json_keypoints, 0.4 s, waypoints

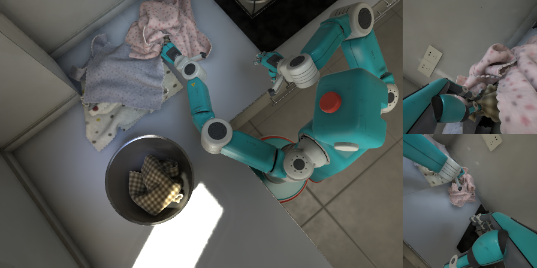R 298 40 214, 0 0 -100, 100 0 0, 63, tips 10 -8 81, 14 69 82, 3 70 83, -8 70 80, -19 69 68. L 575 186 93, 53 4 -85, -84 -6 -53, 0, tips 9 -25 82, 17 -34 83, 4 -36 82, -7 -28 37, -14 -27 34. Camera 150 378 1038, 15 -11 -98, -63 -78 -1
{"right": {"points": [297.9, 40.4, 333.8, 256.0, 40.0, 213.9, 339.4, 40.0, 213.7], "thumb": [9.8, -7.6, 81.3], "index": [13.9, 69.4, 82.1], "middle": [2.6, 69.8, 82.7], "ring": [-8.3, 70.1, 80.3], "little": [-18.6, 68.6, 67.6]}, "left": {"points": [510.8, 181.2, 194.6, 566.2, 185.1, 87.7, 583.1, 186.2, 98.4], "thumb": [9.2, -25.2, 82.4], "index": [16.6, -33.7, 83.1], "middle": [4.3, -35.7, 81.9], "ring": [-6.8, -28.3, 36.9], "little": [-14.0, -26.8, 34.1]}}

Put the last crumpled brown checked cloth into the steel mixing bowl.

{"right": {"points": [298.0, 40.5, 333.8, 256.0, 40.1, 213.9, 339.4, 40.1, 213.7]}, "left": {"points": [489.7, 179.8, 236.5, 569.0, 185.4, 146.0, 582.8, 186.3, 160.3], "thumb": [21.3, -69.6, 32.8], "index": [5.8, -7.1, 62.3], "middle": [1.4, -13.4, 62.5], "ring": [-7.2, -28.6, 36.4], "little": [-14.0, -27.8, 34.1]}}
